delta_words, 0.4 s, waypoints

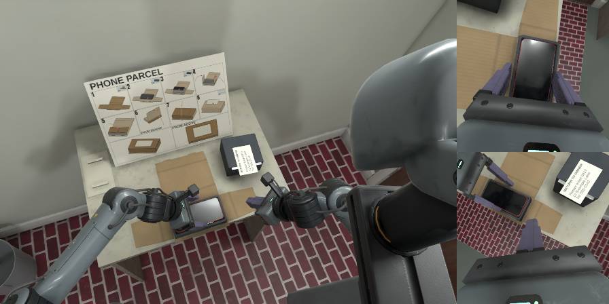R 139 882 285, -47 82 33, 58 0 82, 0. L -17 980 283, 54 82 19, 33 0 -94, 80. Base. Camera 1826, 7 89 45, 100 -8 0

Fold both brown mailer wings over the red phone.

R right 14 down 25 away 20 tipnear 7 cw 9 tipright 6 L left 22 up 25 near 5 tipnear 3 ccw 7 tipleft 1 close 40 B500500500
